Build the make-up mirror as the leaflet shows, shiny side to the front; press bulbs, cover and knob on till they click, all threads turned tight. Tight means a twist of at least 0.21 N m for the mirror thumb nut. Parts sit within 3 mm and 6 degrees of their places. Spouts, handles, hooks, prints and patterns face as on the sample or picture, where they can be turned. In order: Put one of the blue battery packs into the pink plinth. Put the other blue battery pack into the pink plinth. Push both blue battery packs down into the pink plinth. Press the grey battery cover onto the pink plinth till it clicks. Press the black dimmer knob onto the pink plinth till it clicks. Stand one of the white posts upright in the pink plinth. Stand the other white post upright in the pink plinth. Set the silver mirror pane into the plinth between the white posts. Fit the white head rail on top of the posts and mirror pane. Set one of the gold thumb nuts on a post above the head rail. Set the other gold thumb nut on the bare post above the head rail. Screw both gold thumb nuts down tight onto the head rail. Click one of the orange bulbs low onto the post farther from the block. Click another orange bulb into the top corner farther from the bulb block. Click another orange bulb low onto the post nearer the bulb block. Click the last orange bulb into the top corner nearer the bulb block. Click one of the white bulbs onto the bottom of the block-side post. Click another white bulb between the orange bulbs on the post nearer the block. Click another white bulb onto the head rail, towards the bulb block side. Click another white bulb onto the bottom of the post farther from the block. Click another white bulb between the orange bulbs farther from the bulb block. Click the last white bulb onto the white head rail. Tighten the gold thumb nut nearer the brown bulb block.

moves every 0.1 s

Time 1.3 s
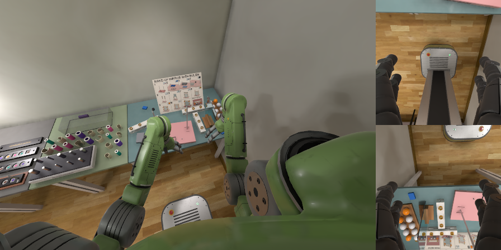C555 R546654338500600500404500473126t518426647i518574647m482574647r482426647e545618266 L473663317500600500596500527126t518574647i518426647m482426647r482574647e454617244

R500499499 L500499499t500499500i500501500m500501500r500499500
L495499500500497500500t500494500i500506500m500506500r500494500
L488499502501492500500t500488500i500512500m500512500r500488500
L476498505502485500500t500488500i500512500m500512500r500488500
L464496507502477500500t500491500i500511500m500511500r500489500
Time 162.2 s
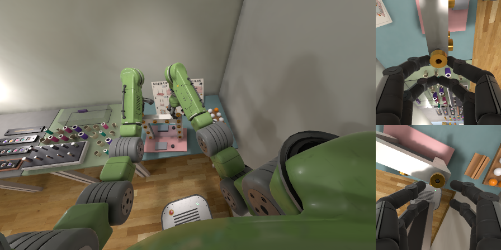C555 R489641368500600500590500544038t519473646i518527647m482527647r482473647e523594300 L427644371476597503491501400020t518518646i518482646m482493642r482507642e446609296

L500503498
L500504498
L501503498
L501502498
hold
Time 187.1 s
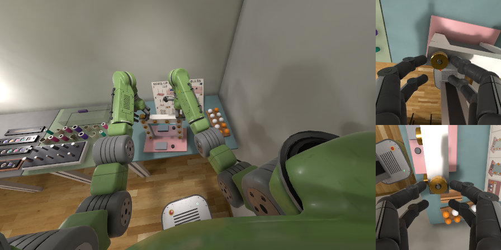C555 R491649372500600500492500600036t518474647i518526647m482525647r482474647e522611306 L433649367500600500596500529036t519526647i518474646m482474646r482525647e443598291

R497498507500440501500 L508500504500440500500
R496499506500440501500 L507499505500440500500
R494499505501440500500 L505499506501440500500
R493499504501440500500 L503499507500440500500
R492498501500440500500 L501499507500440500500
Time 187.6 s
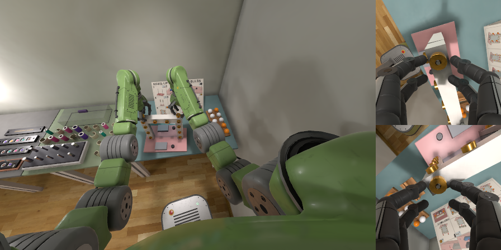C555 R489648376500600500407500536036t518474647i518526647m482526647r482474647e521605308 L436649370500600499516501599036t519526647i518474646m482474646r482525647e444602295

R491499499500440500500 L500499507500440500500
R491499497500441500500 L497499506500440500500
R492499495500440500500 L495498506500439500500
R493499494500440500500 L494499505500440500500
R494499492501440500500 L493499503500440500500
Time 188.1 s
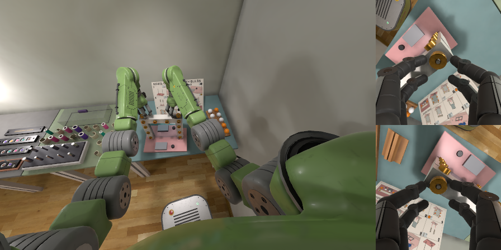C555 R484649375500600500426500432036t518474647i518526647m482526647r482474647e519599307 L434649374501600499418501558036t519526647i518474646m482474646r482525647e442603299

R496499491500440500500 L492499501500440500500
R498499490500440500500 L491499499500440501500
R499499489500440500500 L491499497500440501500
R501499489500440500500e502498494 L492499495500440500500
R504499490500441500500e503503495 L493498494501440500500e497505502
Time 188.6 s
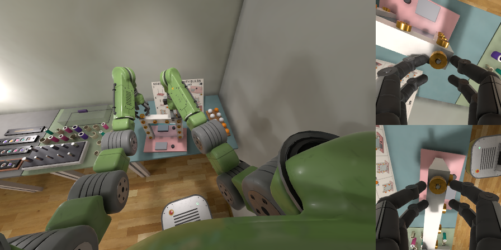C555 R483647370500600500529500404036t518474647i518526647m482526647r482474647e520596303 L430648375501600500412500452036t519526647i518474646m482474646r482525647e440605300

R506500491500441500500e503501496 L494499492500441500500e497506497
R507499493500440500500e504499496 L496498491500440500500e498507496
R508500494500439500500e504502498 L497501489500440500500e499505500
R509499496500440500500e504501499 L499499489500440500500
R510499498500440500500t501504500i500496500m500497500r500504500e504501500 L501498489500440500500t500497500i500503500m500503500r500497500e500504498
